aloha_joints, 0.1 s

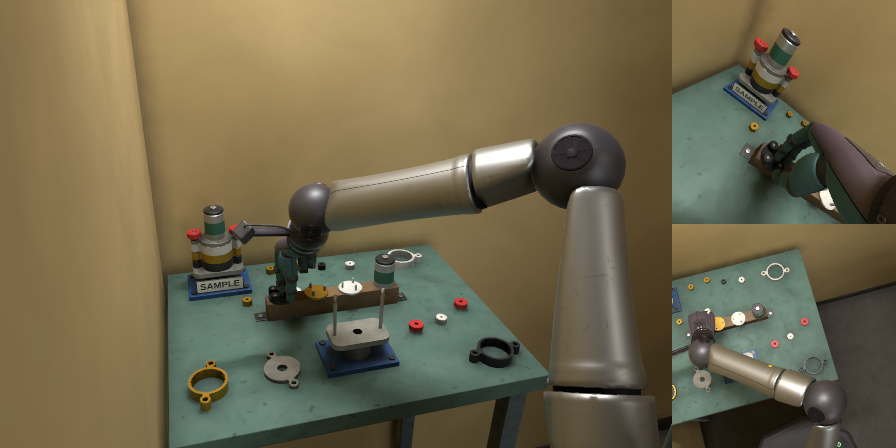R joints 29 41 61 92 -74 50 69, 629 98 57, 0 0 -100, 98 -17 0, 7, tips 16 35 125, 24 58 126, 6 56 125, -10 43 56, -22 42 51. Torso joints 554. Base. Camera -135 406 585, 80 -42 -43, -45 -89 2
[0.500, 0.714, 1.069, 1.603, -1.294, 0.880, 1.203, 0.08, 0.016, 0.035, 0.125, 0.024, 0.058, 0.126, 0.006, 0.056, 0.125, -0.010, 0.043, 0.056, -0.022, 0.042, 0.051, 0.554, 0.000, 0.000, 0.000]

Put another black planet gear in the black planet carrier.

[0.500, 0.714, 1.069, 1.603, -1.294, 0.880, 1.203, 0.13, 0.016, 0.032, 0.125, 0.024, 0.062, 0.126, 0.007, 0.060, 0.125, -0.011, 0.042, 0.056, -0.021, 0.041, 0.051, 0.554, 0.000, 0.000, 0.000]
